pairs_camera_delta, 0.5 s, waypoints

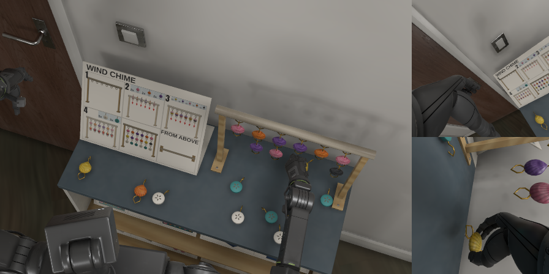R 307 97 1770, 54 -9 84, -52 -81 25, 33, tips 12 16 104, 20 64 105, 5 61 105, -8 35 48, -18 34 44. L -468 -109 1413, 0 45 89, -15 88 -44, 81, tips 13 10 103, 18 -89 104, 3 -90 105, -11 -90 102, -24 -88 86. Base. Camera 2455, 0 -44 -90

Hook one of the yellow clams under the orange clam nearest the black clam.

R: position x=+7 y=+11 z=-48 rotation rx=+16.7 ry=+9.1 rz=-15.9 grip=-15 thumb thumb_x=+1 thumb_y=+14 thumb_z=-3 index index_x=-1 index_y=-10 index_z=-2 middle middle_x=+0 middle_y=-3 middle_z=-1 ring ring_x=+0 ring_y=+0 ring_z=+0 little little_x=+0 little_y=+1 little_z=-1 | L: position x=+0 y=+0 z=+0 | base forward=+0 left=+0 turn_left=+0.0
